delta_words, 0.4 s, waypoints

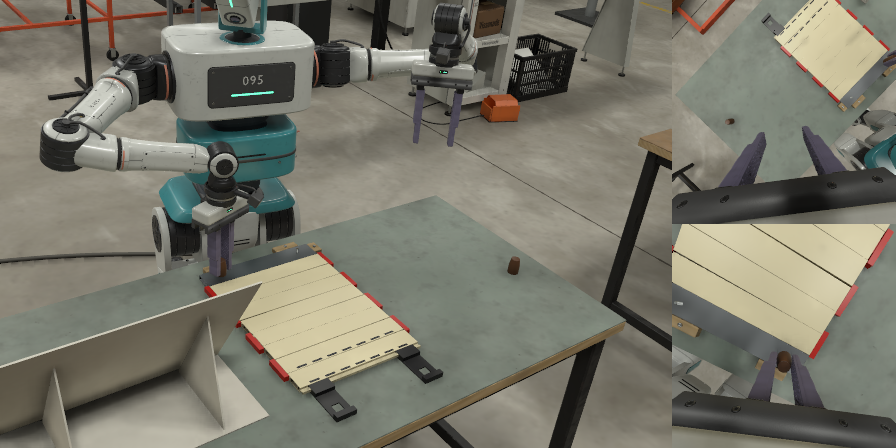R -175 969 1439, 0 100 0, -57 0 -82, 25. L 272 700 1597, -1 99 -17, -100 0 5, 65. Base. Camera 1006, 4 50 86, 100 -8 0

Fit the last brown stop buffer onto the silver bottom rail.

R down 2 close 12 L right 102 down 104 near 20 tipaway 4 ccw 17 close 15 B500500500
